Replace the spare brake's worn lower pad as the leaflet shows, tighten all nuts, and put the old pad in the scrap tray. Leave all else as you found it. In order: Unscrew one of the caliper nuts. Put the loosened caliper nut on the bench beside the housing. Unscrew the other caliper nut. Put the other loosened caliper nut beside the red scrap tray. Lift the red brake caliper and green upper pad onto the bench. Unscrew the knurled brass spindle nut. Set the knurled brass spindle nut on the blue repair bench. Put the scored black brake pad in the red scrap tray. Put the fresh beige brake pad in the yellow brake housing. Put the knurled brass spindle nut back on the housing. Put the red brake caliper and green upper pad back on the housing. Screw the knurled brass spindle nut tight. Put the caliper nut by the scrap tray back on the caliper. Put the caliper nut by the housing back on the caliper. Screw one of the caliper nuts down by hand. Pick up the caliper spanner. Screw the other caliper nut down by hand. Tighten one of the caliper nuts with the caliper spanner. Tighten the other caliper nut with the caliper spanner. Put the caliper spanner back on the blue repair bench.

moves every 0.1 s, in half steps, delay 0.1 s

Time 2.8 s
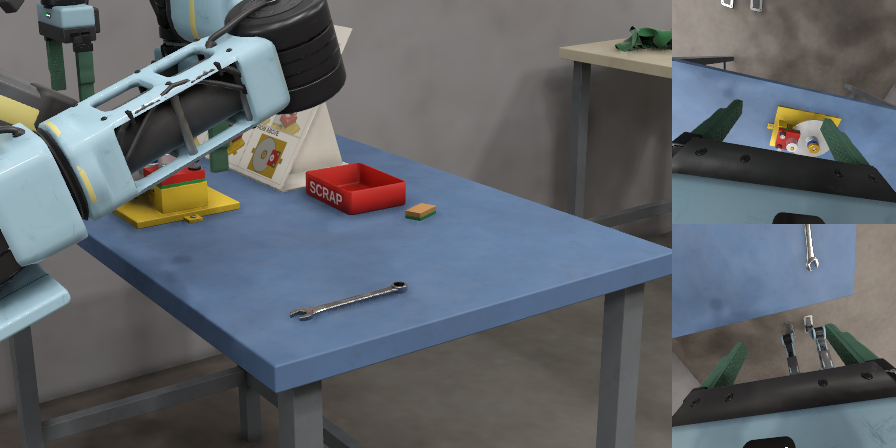C518 R456588575500600500553500415110e487544505 L403581647500600500448500585110e327532636

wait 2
L497500501
L495500502500502500500
L492502503498504499500
L488502503499506497500e486508498
L484504506499508497500e482508496
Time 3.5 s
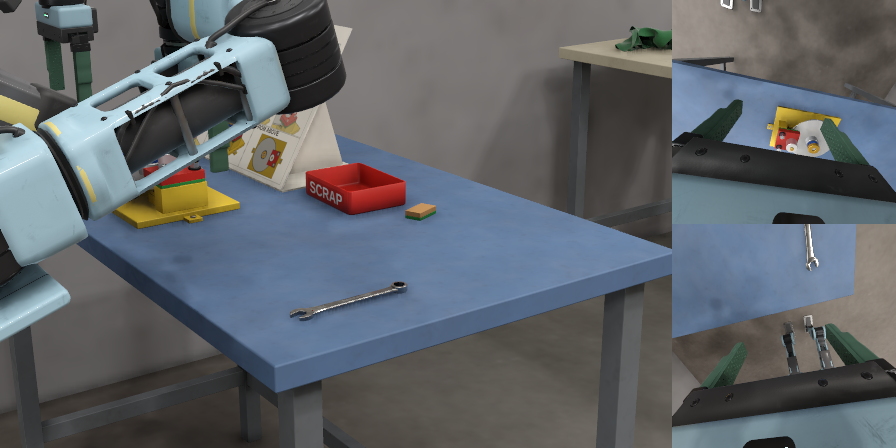C518 R456588575500600500553500415110e487544505 L402582647500600500449500586110e326533636

L482504505497510497500e481512498
L481506505496512498500e478516499
L479508504497514497500e477520498
L479510504495516496500e474526500
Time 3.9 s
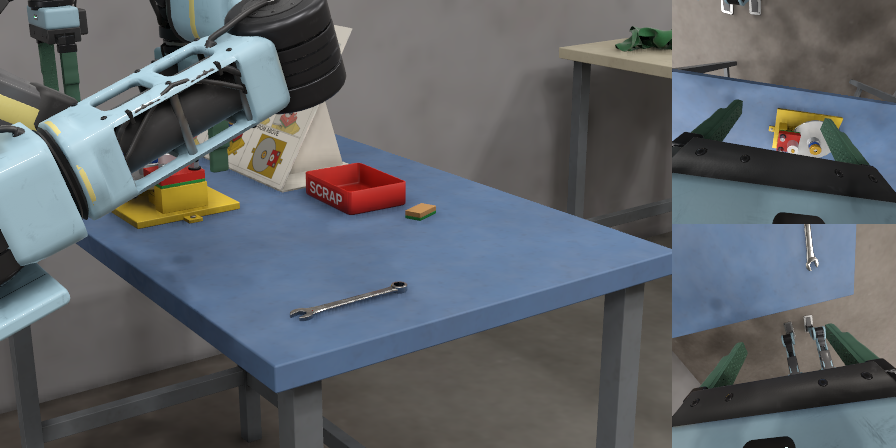C518 R456588575500600500553500415110e487544505 L398582648503600498455503589110e321536635

L479510504495520496500e476528500
L479514502495522496500e476530500
L481516498494524493500e476534500
L485518495494526493500e479536502
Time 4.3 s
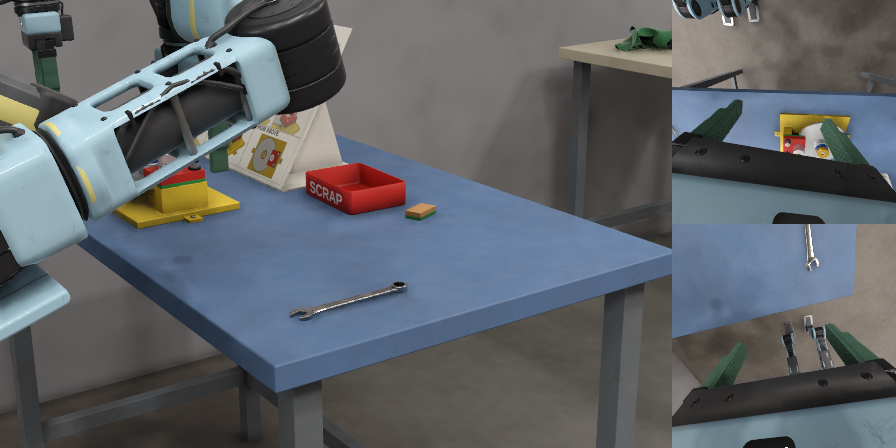C518 R456588575500600500553500415110e487544505 L393585649506600494469508595110e316542635

L489520491494530493500e482542505
L494522489495534491500e487540505
L497522488495536491500e490544507
L502522486495538491500e496546509
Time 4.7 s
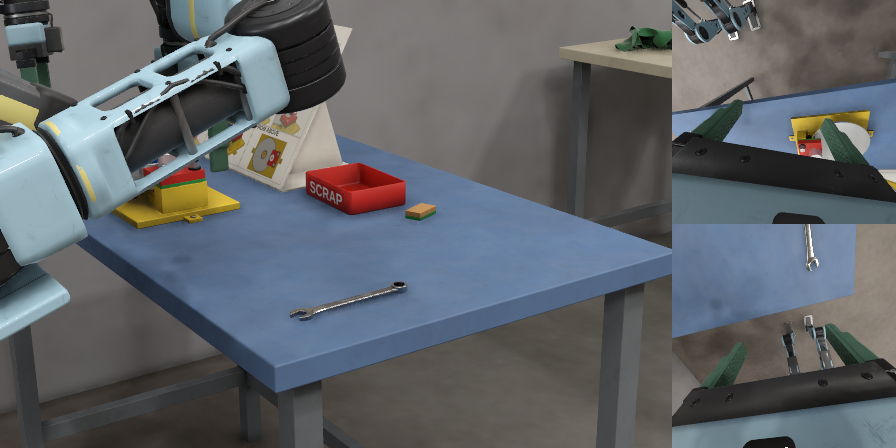C518 R456588575500600500553500415110e487544505 L391589647510599488492513599110e312551636

L508522482496542489500e500548511
L512522477497544488500e508546512
L518518475499546488500e513544515
L523516473500548489500e521540518
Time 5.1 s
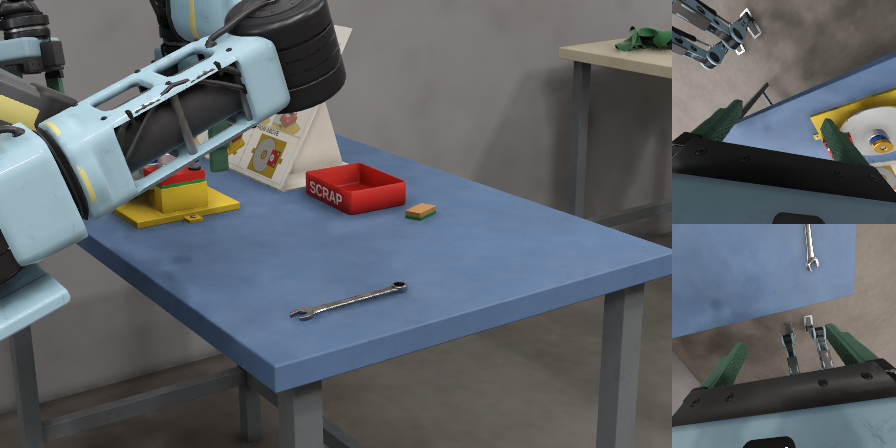C518 R456588575500600500553500415110e487544505 L392594643514597481523515596110e312561638

L525514472500550489500
L528510471500552489500
Re498500499 L528506471502552490500e536526518
L529504469507552490500e536520518
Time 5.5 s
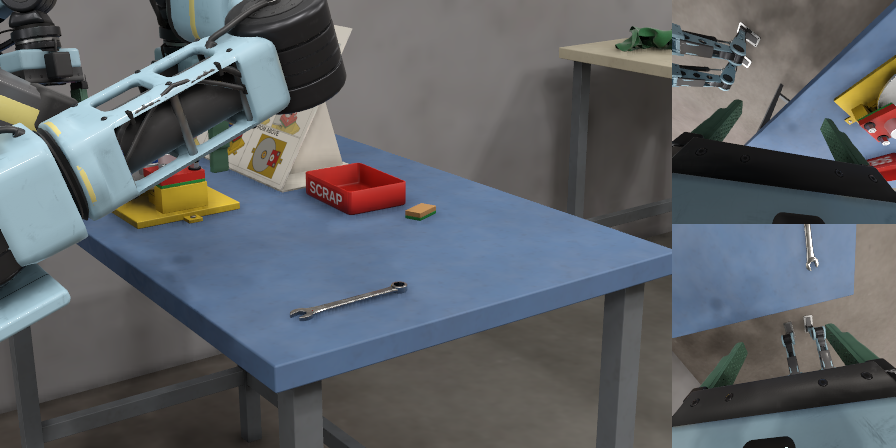C518 R456588575500600500553500415110e487544505 L398597637513596477558511580110e318569642

L529500469508552491500e538510519
L529500469508554492500e538508517
L530496472508552491500e544502515
L527496473510550493500e542498514
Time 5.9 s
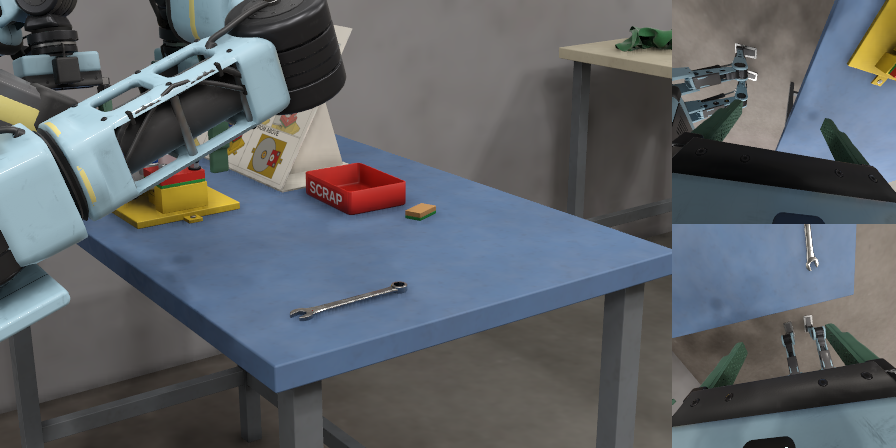C518 R456588575500600500553500415110e487544505 L404597631511597477586503551110e326572646

L522492475511548494500e541492511
L521490477512546497500e539486511
L519490478512544497500e535484509
L517490481512540499500e536484507
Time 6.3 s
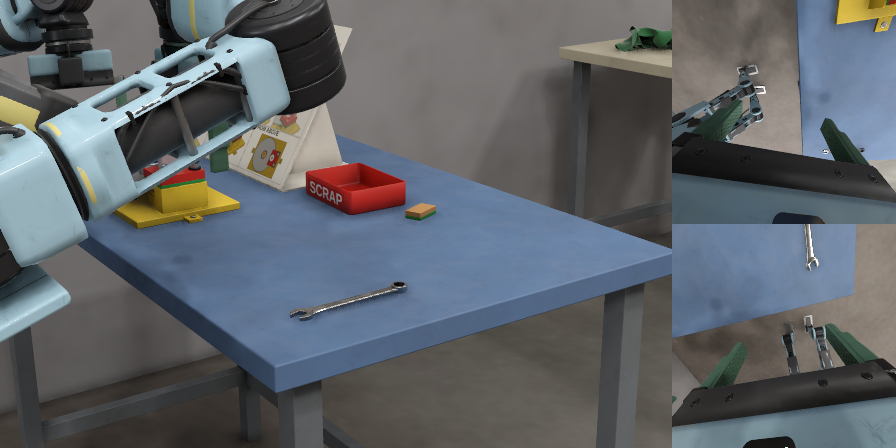C518 R456588575500600500553500415110e487544505 L409596625507598482599496517110e335570648

L514492484512538499500e535482504
L513490486512534499500e524478504
L509490489513530501500e524480504
L508490491511528500500e525482502
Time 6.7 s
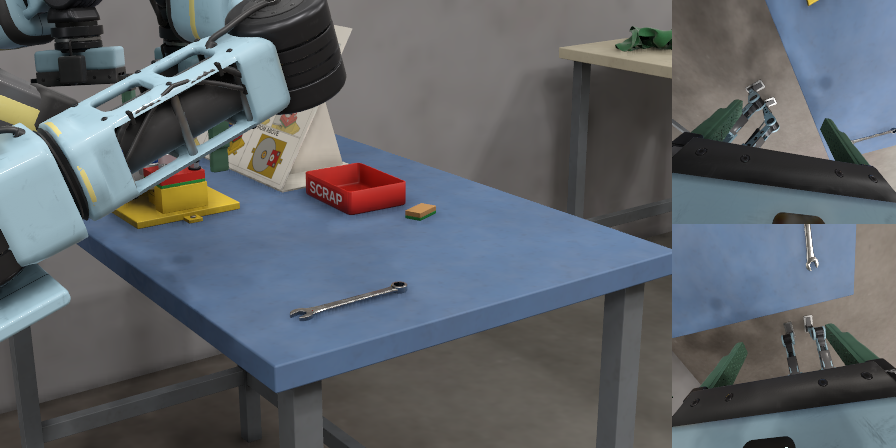C518 R456588575500600500553500415110e487544505 L413594621503600491599496484110e344565650

Re499500502 L506492492510524502500e517482501
L505494493508520501500e513482499
L504494495506516501500e512484499
L503494497506512501500
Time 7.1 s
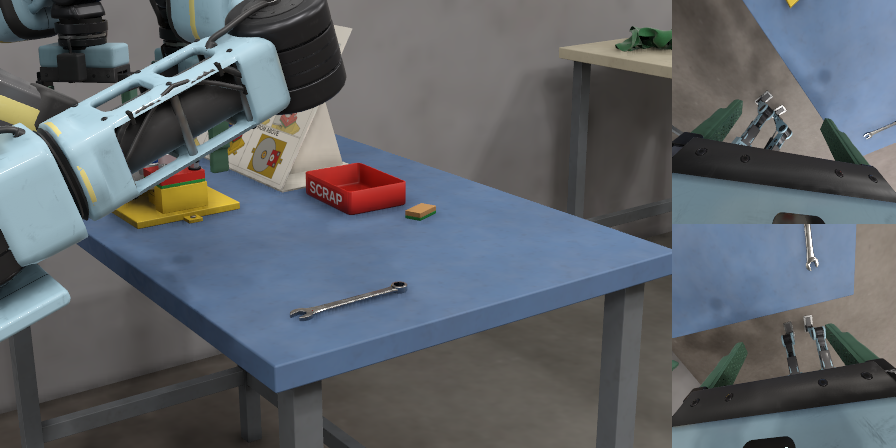C518 R456588575500600500553500415110e487544505 L414592620501600497594498467110e347562650

L501496498504508502500
L501498498502504501500
hold
hold
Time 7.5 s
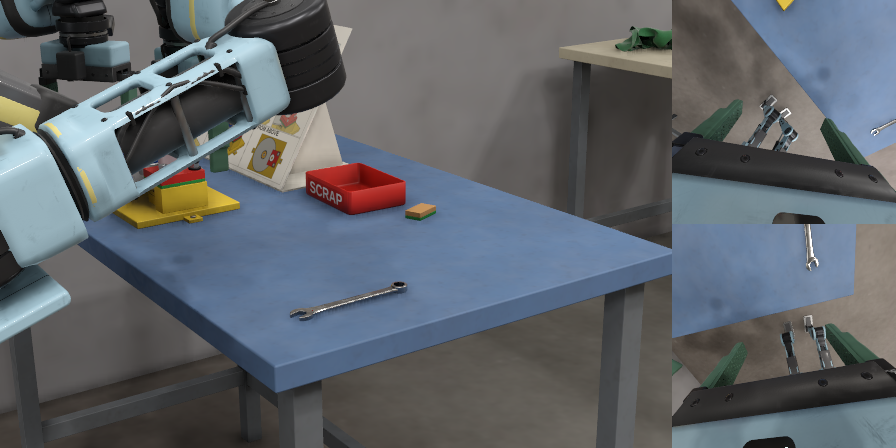C518 R456588575500600500553500415110e487544505 L414591619500600500593500462110e348561650

hold
B500501500
B501503500
B503506500
B504509500
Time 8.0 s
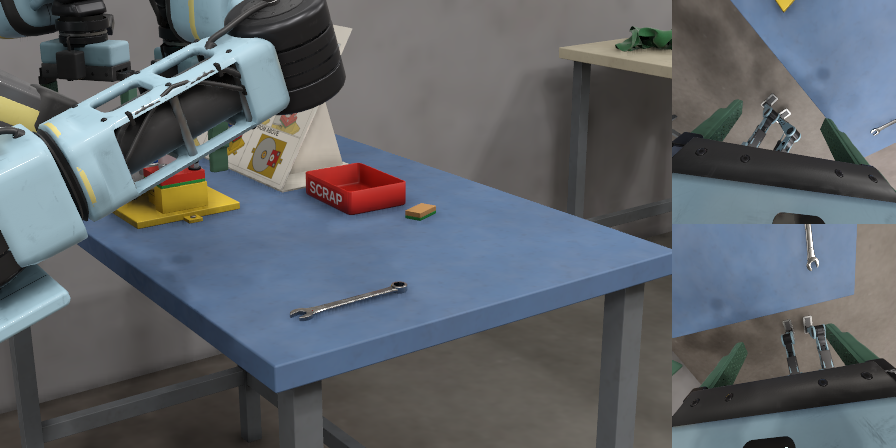C518 R455588576500600500553500415110e486544506 L414591620500600500593500462110e348561650

L501502503 B505512500
B506515500
B507517500
B507519500
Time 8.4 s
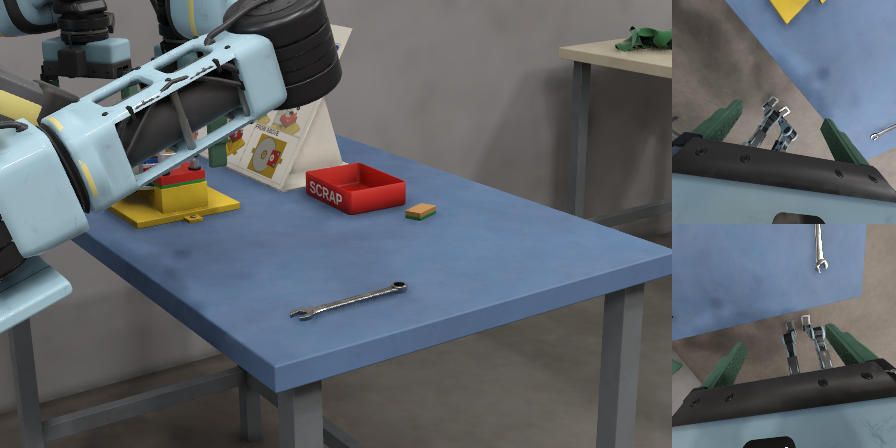C518 R454588582500600500553500415110e486544511 L413591626500600500593500463110e347561656

B508522500
B509524500
B511526500
B512528500
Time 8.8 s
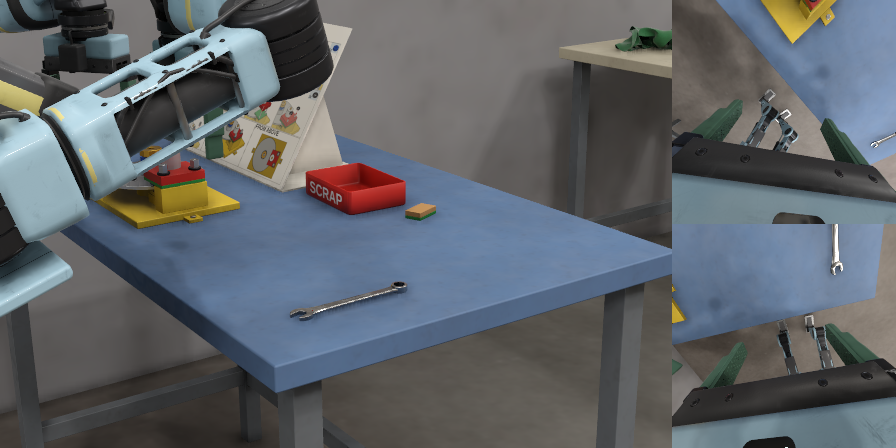C518 R452588594500600500553500415110e483544524 L411591638500600500593500463110e345561668

B512530500
B512531500
B513533500
B514535500
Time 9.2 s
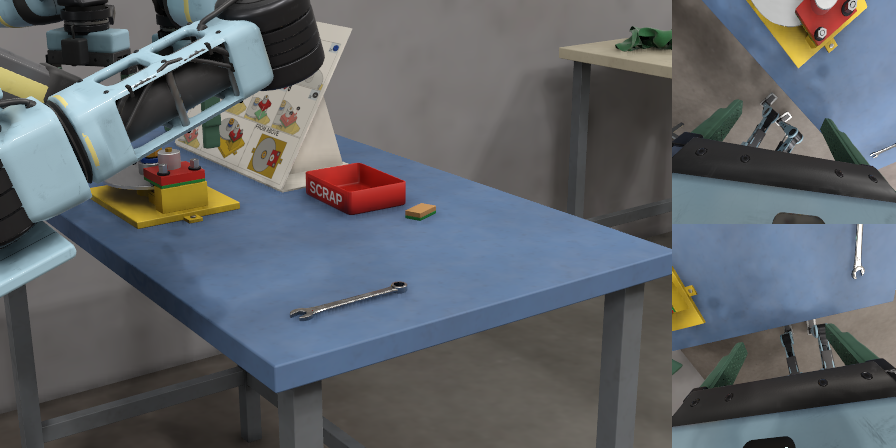C518 R450588606500600500553500415110e481544534 L409591650500600500593500463110e343561679

B514536501
B515537501
B515538500
B515539500
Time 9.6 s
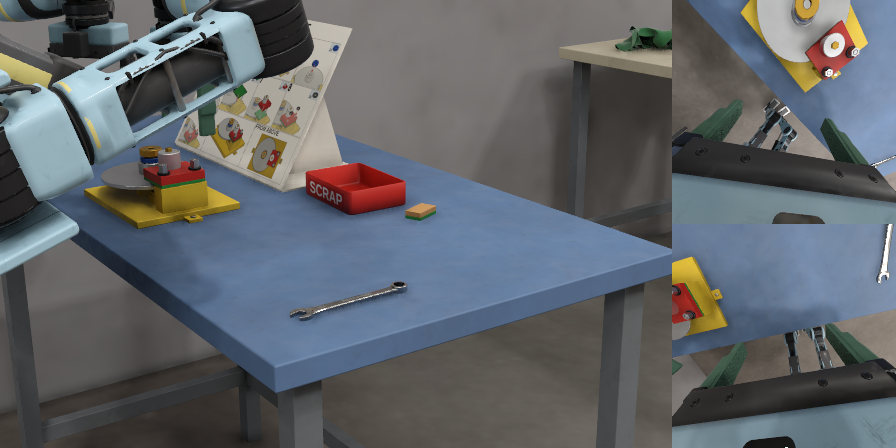C518 R447588625500600500553500415110e478544555 L406591670500600500593500463110e339561700

B516539500
B516540500
B516540500
B516540500
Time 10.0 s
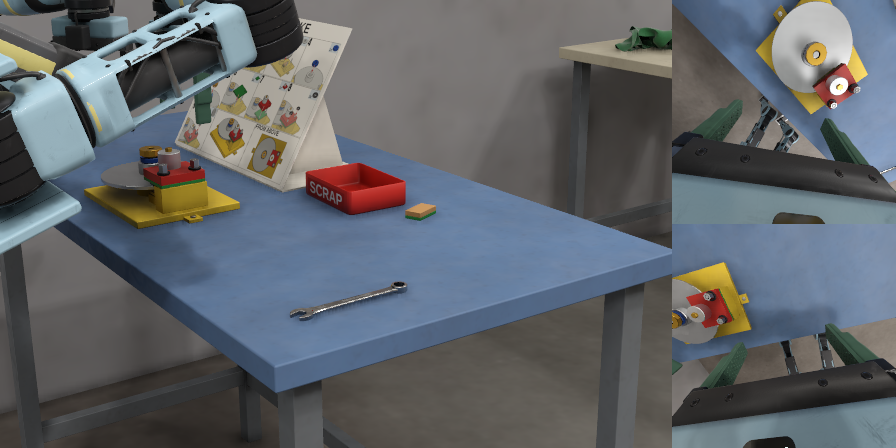C518 R444588641500600500553500415110e475544569 L403591686500600500593500463110e337561714

B516540500
B516540500
B515538500
B515538500
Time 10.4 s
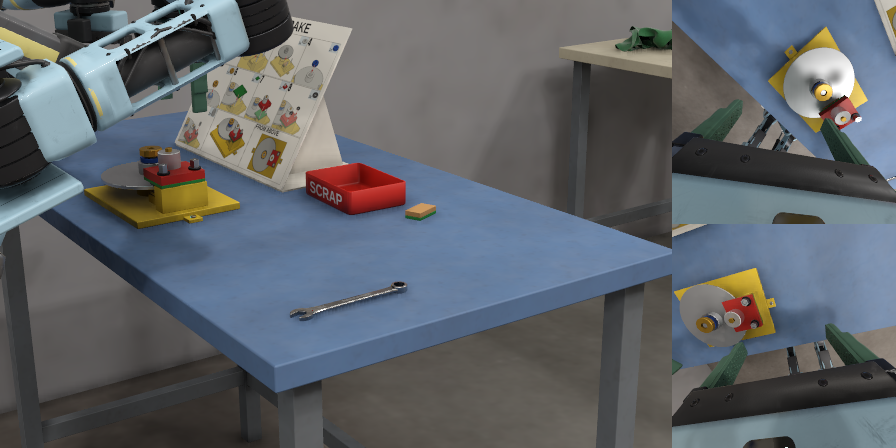C518 R440588660500600500553500415110e472544588 L399591704500600500593500463110e334561732

B515538500
B514536500
B514535500
B514534500
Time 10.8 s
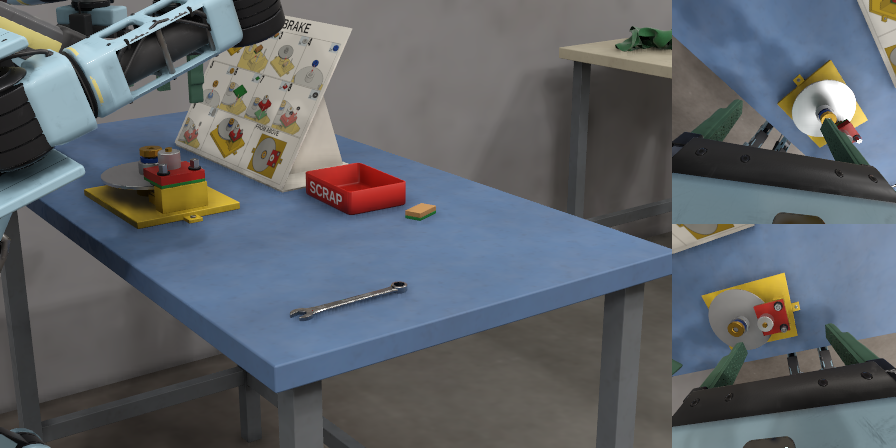C518 R437588677500600500553500415110e469544605 L396591721500600500593500463110e330561749

B513532501
B512530501
B511528500
B510526500
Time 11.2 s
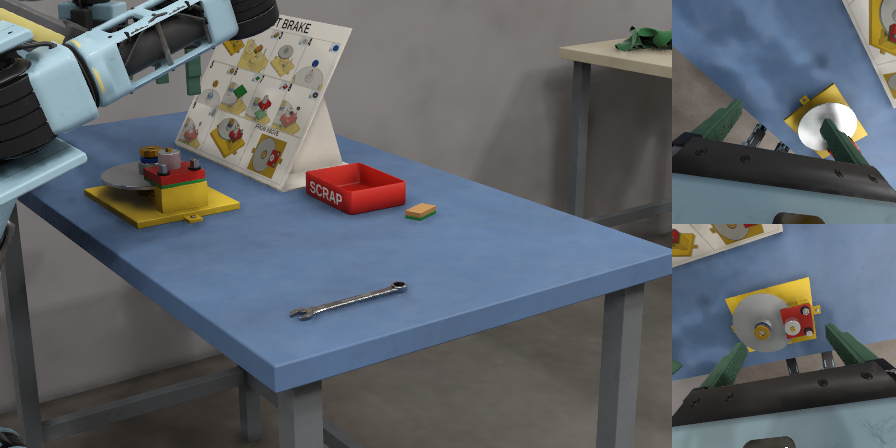C518 R435588692500600500553500415110e466544620 L393591736500600500593500463110e327561764

B510524500
B509522500
B508520500
B507517500
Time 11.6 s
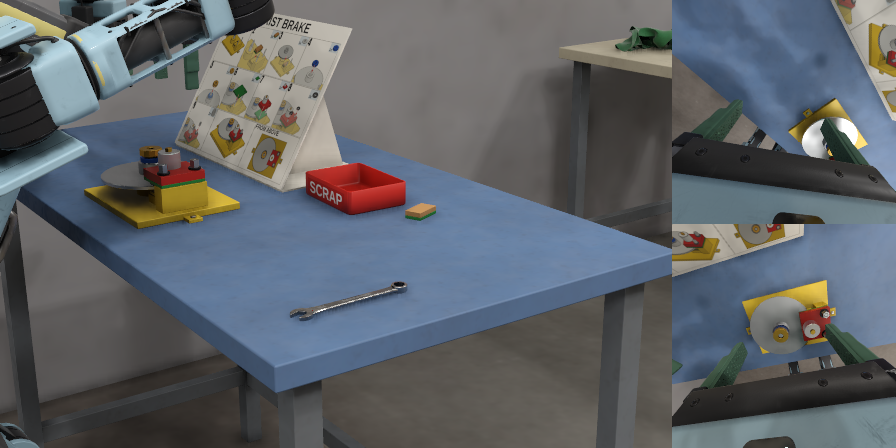C518 R433588702500600500553500415110e464544631 L392591747500600500593500463110e326561776

B506515500
B505512500
B504510500
B502507500
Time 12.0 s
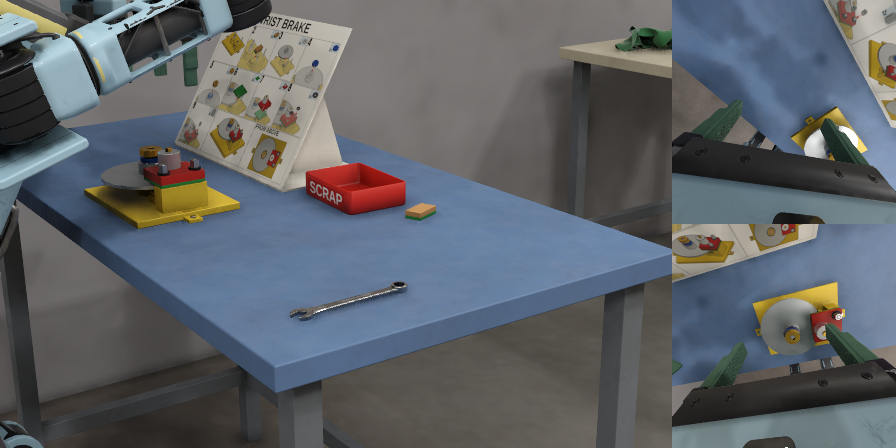C518 R432588709500600500553500415110e463544638 L390591753500600500593500463110e324561783

B501504500
hold
hold
hold
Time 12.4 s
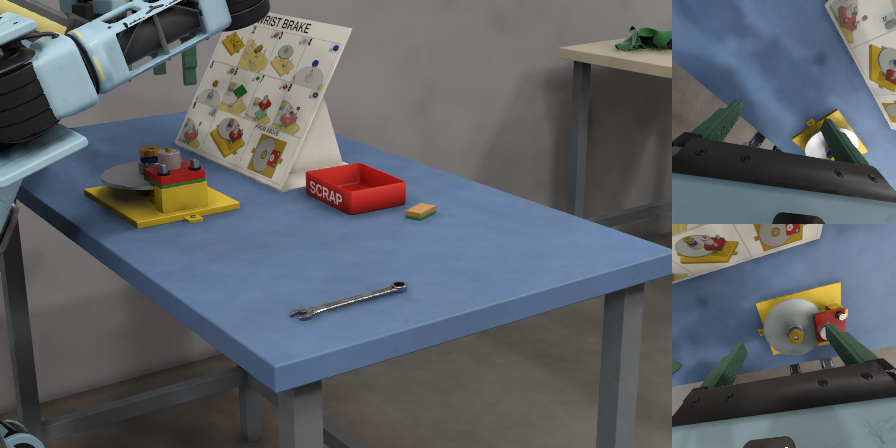C518 R431588710500600500553500415110e462544640 L390591755500600500593500463110e324561785

hold
R500500500500502500460 L500500500500500500460
R508502497500516500460 L500500500500500500460
R517506490500536500460 L500500500500500500460
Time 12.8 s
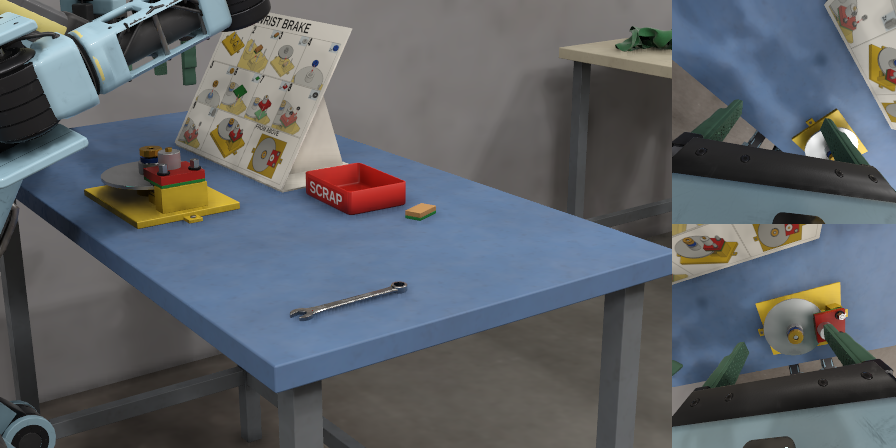C518 R431588710500600500551500414099e462544640 L390591754500600500593500463103e324561785

R531510485500562500460 L500500500500500500460
R541512481500582500460 L502500496500502500460
R546514479500594500460 L507502484500510500460
R547516477500600500461e514490467 L515506465500520500469
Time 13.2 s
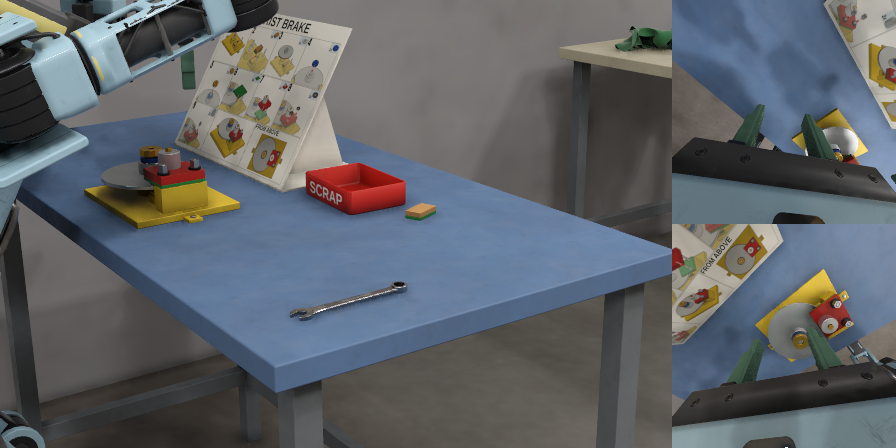C518 R440591706500600500494500400047e466544634 L391591753500600500592500460038e325561785

R548514475500602500500e514488463 L528510440500534500500
R550514476498602499500e511486465 L538514418500546500500
R550516476498602499500 L544516406500552500500
R550516476500602500500 L543516403500554500500
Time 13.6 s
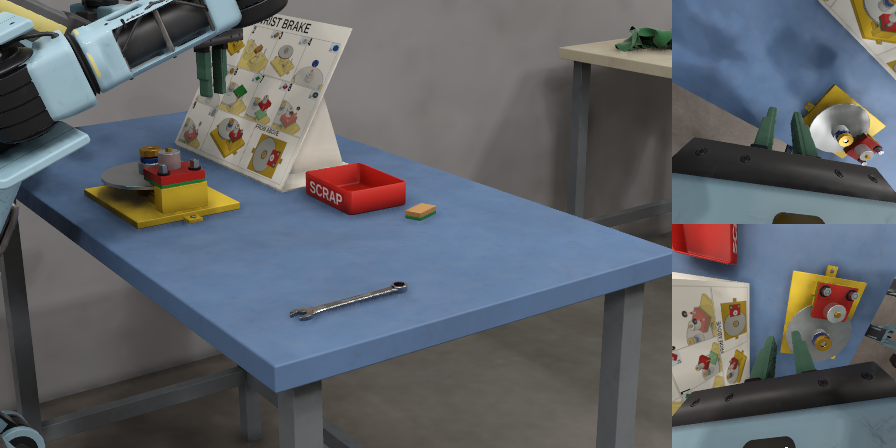C518 R449593702500600499433499425023e468542628 L397594740500600500578500438021e335560785

R550514476501600498500 L543516403500554500500e608492473
R550514476501602498500 L543516401500556500500e609492465
R547514477500602500500 L543514403500554500500e607498460
R547516477500602500500 L543516401498554499500e605498450
